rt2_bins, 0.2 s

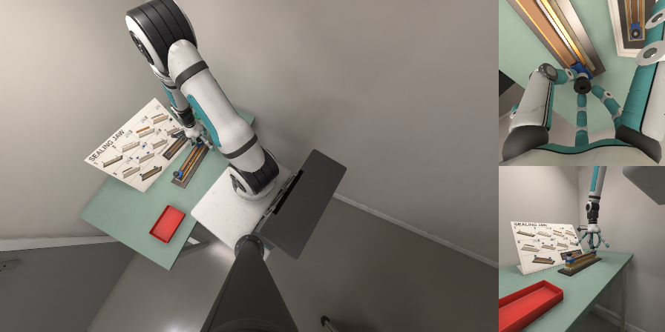R 495 -83 98, 0 0 -100, 25 -97 0, 35, tips 0 -26 146, 113 -37 129, 15 20 147, -15 21 147, -113 -36 129. Base. Camera -24 141 927, 21 -29 -93, -81 -59 0

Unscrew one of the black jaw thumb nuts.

0 128 128 128 128 128 49 198 128 128 128 128 128 128 128 128 128 128 128 128 128 128 128 128 128 128
